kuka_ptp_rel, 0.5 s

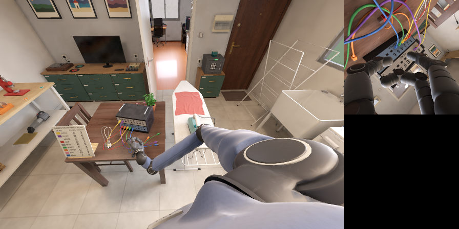R joints 42 29 -102 91 72 -49 -1, 821 -103 875, 97 -7 -25, 23 65 73, 9, tips 0 -33 170, 15 22 178, -15 -25 119. Torso joints 917. Base. Camera 126 -50 1737, 61 -39 -69, -54 -84 0

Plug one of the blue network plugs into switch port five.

PTP_REL {A1 -5.85, A2 -1.86, A3 12.85, A4 -3.95, A5 -12.09, A6 1.15, A7 44.27}
GRIP(8.3)
SET_torso({t1 1.0})
